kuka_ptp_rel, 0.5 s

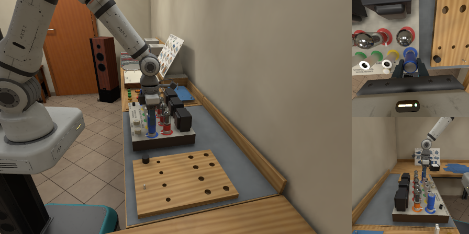R joints -12 23 120 0 37 -4, 491 90 135, 0 0 -100, 28 -96 0, 34. Torso joints 507. Base. Camera 589 -606 532, 0 88 -48, 100 2 3

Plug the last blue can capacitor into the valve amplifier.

PTP_REL {A1 -0.06, A2 -0.83, A3 -0.06, A4 -0.01, A5 0.81, A6 0.06}
GRIP(0.0)
